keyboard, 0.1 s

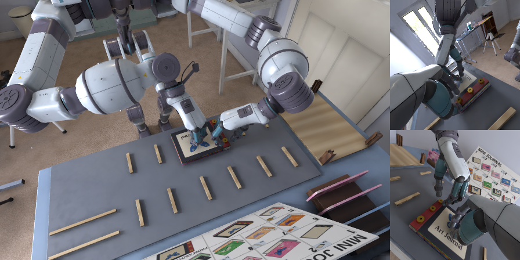R -18 601 430, 0 100 0, 50 0 -87, 0, tips 21 49 152, 33 69 154, 8 68 153. L 91 588 407, -16 99 -3, 98 16 15, 22, tips 21 -37 153, 33 -79 155, 9 -79 154. Base. Camera 1449, -2 80 60, 100 3 0

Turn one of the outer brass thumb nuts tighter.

L> a1 r3 w4 q2
